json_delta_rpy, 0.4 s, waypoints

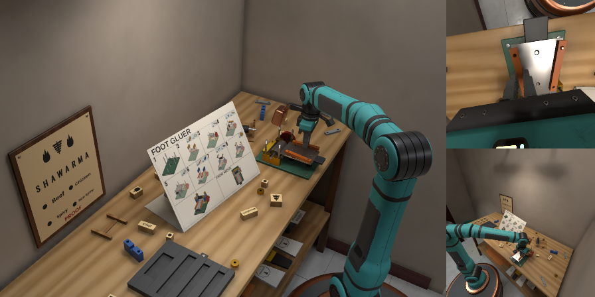R 422 -363 82, 0 0 -100, -9 100 0, 12. Base. Camera -43 1081 1110, 41 -70 -58, -86 -51 2

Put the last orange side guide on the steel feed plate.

{"arm": {"position": {"x": 0.0, "y": 0.0, "z": -10.0}, "rotation": {"roll": -0.2, "pitch": 0.4, "yaw": 0.7}, "grip": 0.00}, "base": {"forward": 0.3, "left": 0.2, "turn_left": 0.0}}
